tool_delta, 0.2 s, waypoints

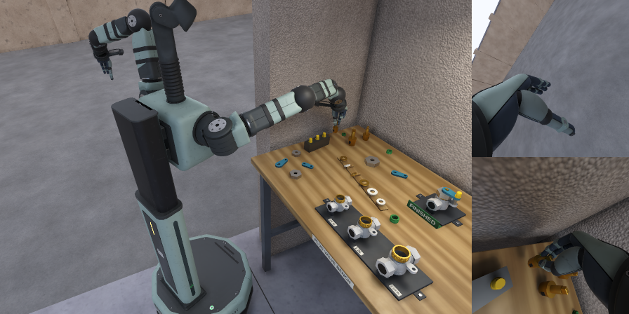R 415 722 1238, 1 100 -2, 54 1 84, 4, tips 13 30 104, 19 47 105, 4 46 105, -9 34 51. L -649 507 1459, -2 100 2, 42 2 -91, 81, tips 13 10 103, 18 -89 104, 3 -89 105, -11 -90 102. Base. Camera 810, -4 58 81, 100 7 0

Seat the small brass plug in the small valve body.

R499499498499501500496t501509497i500496499m500495498r500500498 L500500500500500500500 B501500500
